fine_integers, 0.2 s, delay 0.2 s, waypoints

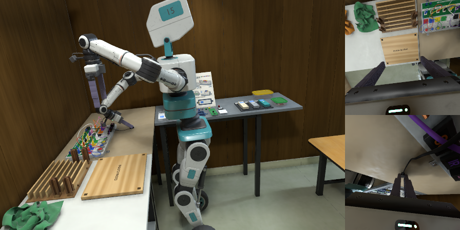R 395 -195 823, -59 -41 -70, 57 -82 0, 11. L 408 380 1189, 0 0 -100, 0 -100 0, 128. Base. Camera 100 1493 1481, -1 -94 -34, -99 5 -10
39480,-19498,82282,25741,8038,-10846,1063,40813,37954,118897,31398,16,36,12800,0,0,0

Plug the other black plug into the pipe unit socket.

41179,-18196,87137,27145,8009,-8187,561,40967,37897,118891,31406,24,-5,12800,-4,9,0
